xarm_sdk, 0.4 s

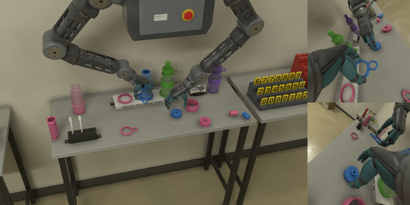R 147 -126 67, 1 1 -100, 8 100 1, 80, tips 14 -1 124, 24 94 126, 6 94 125, -10 40 66. L 196 52 135, 0 -1 -100, -37 93 -1, 59, tips 15 -6 124, 24 -80 125, 6 -81 125, -10 -42 57. Base. Camera -1210 346 1213, 76 -19 -62, -23 -97 1
right.set_servo_cartesian([146.8, -126.3, 66.7, 179.4, 0.7, 175.3])
right.set_gripper_position(708)
right.move_thumb(14.4, -0.6, 124.4)
right.move_index(23.7, 94.5, 125.7)
right.move_middle(6.1, 94.2, 125.2)
right.move_ring(-10.0, 40.4, 65.9)
left.set_servo_cartesian([195.6, 51.5, 134.7, -179.4, -0.5, -158.0])
left.set_gripper_position(527)
left.move_thumb(14.9, -6.0, 124.4)
left.move_index(23.9, -80.4, 125.2)
left.move_middle(6.2, -80.5, 125.2)
left.move_ring(-9.8, -42.0, 56.5)
base.move(0.0, 0.0, 0.0)

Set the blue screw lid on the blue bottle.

right.set_servo_cartesian([146.3, -126.4, 66.6, 179.4, 0.7, 175.3])
right.set_gripper_position(709)
right.move_thumb(14.5, -0.5, 124.5)
right.move_index(23.7, 94.7, 125.6)
right.move_middle(5.9, 94.8, 125.0)
right.move_ring(-10.0, 40.7, 65.2)
left.set_servo_cartesian([215.8, 43.9, 186.1, -179.2, -0.8, -141.1])
left.set_gripper_position(394)
left.move_thumb(15.1, -15.5, 124.6)
left.move_index(22.9, -75.8, 125.5)
left.move_middle(6.2, -76.2, 124.6)
left.move_ring(-9.8, -42.3, 55.8)
